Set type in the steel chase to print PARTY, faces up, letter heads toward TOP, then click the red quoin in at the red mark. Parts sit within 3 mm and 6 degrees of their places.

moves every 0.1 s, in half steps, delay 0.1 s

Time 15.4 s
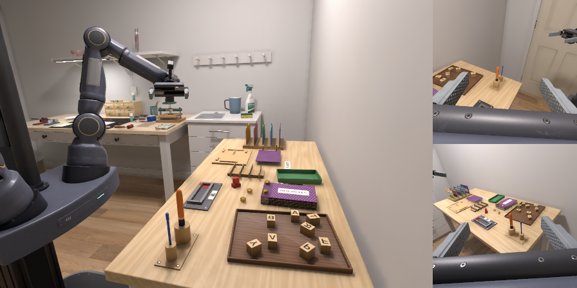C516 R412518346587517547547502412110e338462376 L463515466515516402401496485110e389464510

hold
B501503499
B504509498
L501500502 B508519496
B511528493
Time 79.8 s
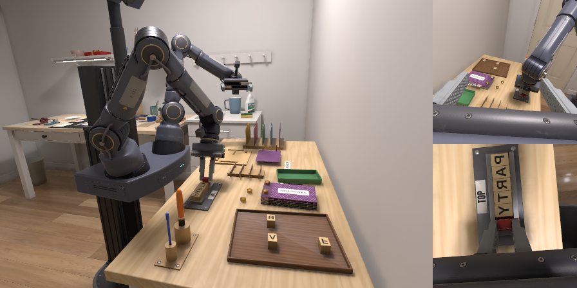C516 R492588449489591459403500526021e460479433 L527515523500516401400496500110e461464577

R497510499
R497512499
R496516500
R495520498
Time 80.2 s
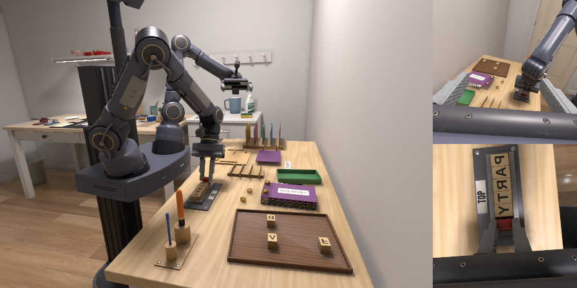C516 R492588449489590458403500526021e461479434 L527515523500516401400496500110e461464577

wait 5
R497512499
R497504499
R497500499
R497496499
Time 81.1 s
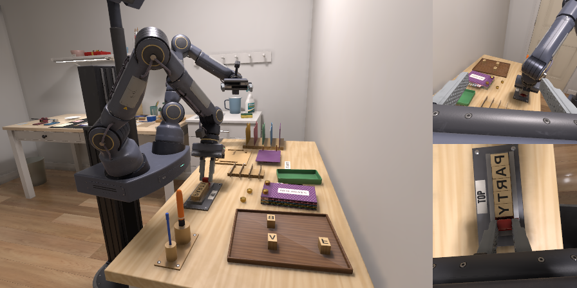C516 R492588449489591459403500526021e460479433 L527515523500516401400496500110e461464577

hold
hold
hold
hold
hold
R497498499
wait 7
R497500499500500500517
hold
hold
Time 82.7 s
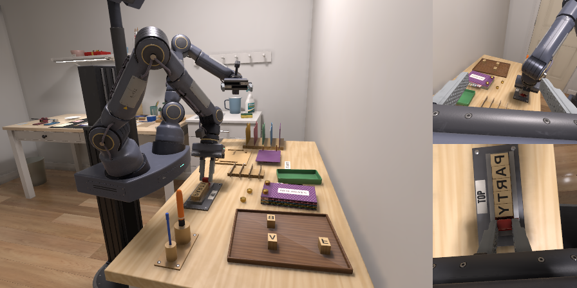C516 R492588449489591459403500526021e460479434 L527515523500516401400496500110e461464577

hold
hold
hold
R498494501
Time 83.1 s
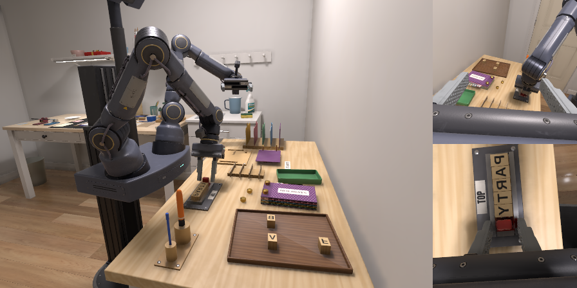C516 R492588449489591459403500526038e460479433 L527515523500516401400496500110e461464577

R498480501
R500464500500500500507
R500444504
R502428510498500501524
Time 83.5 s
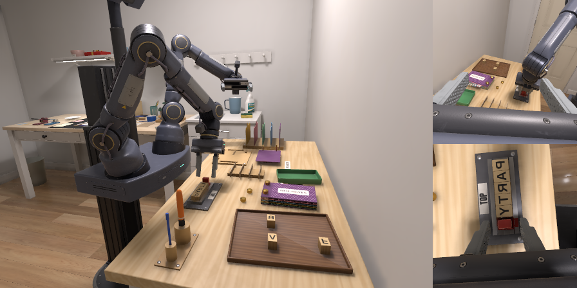C516 R492583449489591459403500526045e458477433 L527515523499516401400496500110e461464577

R503418518496500500500
R504416524494500501520
R504430524494500502500
R504444520494500502500
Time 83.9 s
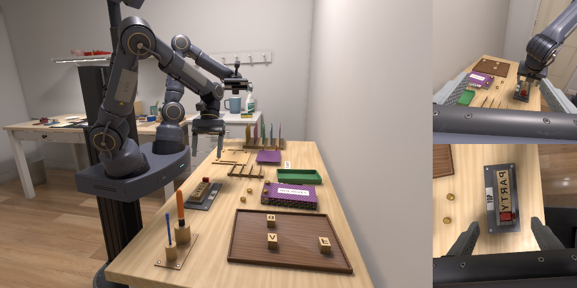C516 R493565453489589456403500526079e450472435 L527515523500516401400496500110e461464577

R501462513
R499476507
hold
hold
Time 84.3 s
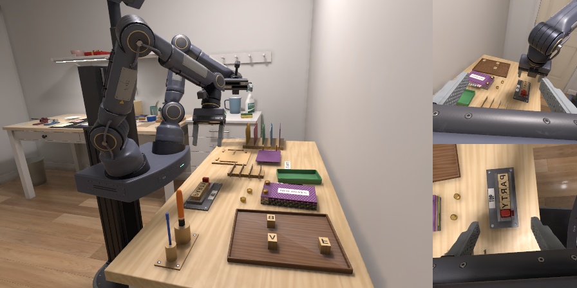C516 R494558456488588455403500526079e448470437 L527515523500516401400496500110e461464577

hold
hold
hold
R499500498
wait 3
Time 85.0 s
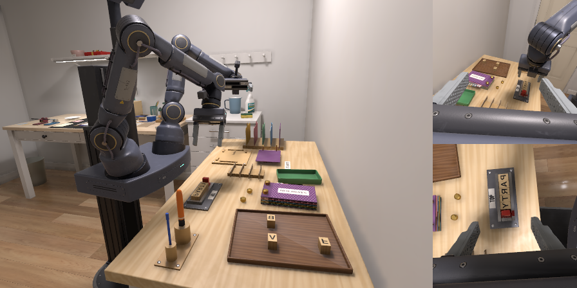C516 R494558456488588455403500526079e449470437 L527515523500516401400496500110e461464577

hold
hold
hold
hold
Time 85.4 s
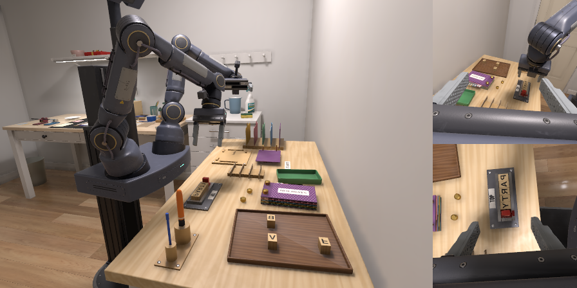C516 R494558456488588455403500526079e449470437 L527515523500516401400496500110e461464577

hold
hold
hold
hold
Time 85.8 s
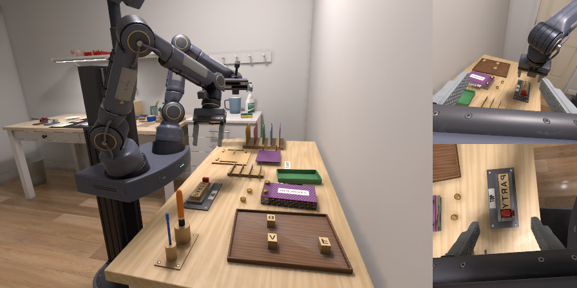C516 R494558456488588455403500526079e449470437 L527515523500516401400496500110e461464577

done
